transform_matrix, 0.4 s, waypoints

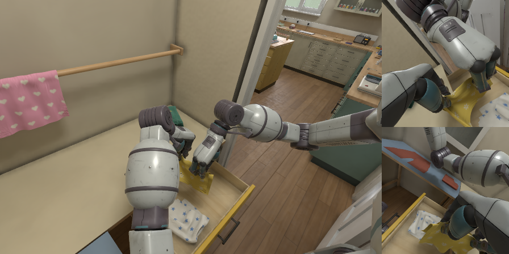R 445 -11 949, 0 1 -100, 5 100 1, 0, tips 20 47 153, 29 65 155, 5 63 154. L 562 -16 950, 0 0 -100, 5 100 0, 0, tips 22 -44 154, 31 -64 155, 4 -63 155. Base. Camera 226 414 1526, 46 -64 -61, -75 -65 12
right matrix: -0.999 0.046 -0.003 0.445 0.046 0.999 0.005 -0.011 0.003 0.005 -1.000 0.949; gripper: 0.000; thumb: 0.020 0.047 0.153; index: 0.029 0.065 0.155; middle: 0.005 0.063 0.154
left matrix: -0.999 0.048 -0.001 0.562 0.048 0.999 0.002 -0.016 0.001 0.002 -1.000 0.950; gripper: 0.000; thumb: 0.022 -0.044 0.154; index: 0.031 -0.064 0.155; middle: 0.004 -0.063 0.155
base: 0.000 0.000 0.000

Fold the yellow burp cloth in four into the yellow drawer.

right matrix: -0.999 0.046 -0.004 0.411 0.046 0.999 0.005 -0.011 0.004 0.005 -1.000 0.930; thumb: 0.026 0.085 0.135; index: 0.029 0.039 0.142; middle: 0.007 0.052 0.147
left matrix: -0.999 0.048 -0.001 0.528 0.048 0.999 0.002 -0.016 0.001 0.002 -1.000 0.932; thumb: 0.027 -0.087 0.134; index: 0.028 -0.036 0.141; middle: 0.007 -0.049 0.147
